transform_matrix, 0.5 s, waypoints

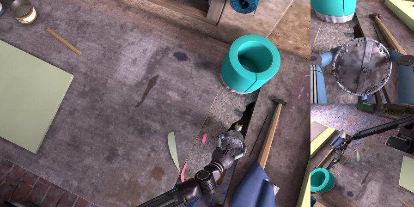R 741 942 71, 26 86 -44, 85 -42 -31, 76, tips 0 -47 146, 36 24 147, -42 24 146. Camera 526 609 1206, -13 30 -94, 91 42 0
matrix: 0.450 0.854 0.263 0.741 0.297 -0.421 0.857 0.942 0.842 -0.307 -0.443 0.071; gripper: 0.076; thumb: 0.000 -0.047 0.146; index: 0.036 0.024 0.147; middle: -0.042 0.024 0.146

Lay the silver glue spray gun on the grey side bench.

matrix: 0.586 0.797 0.146 0.755 0.206 -0.321 0.924 0.919 0.783 -0.512 -0.352 0.097; gripper: 0.062; thumb: 0.000 -0.026 0.141; index: 0.004 0.004 0.133; middle: -0.007 0.008 0.135
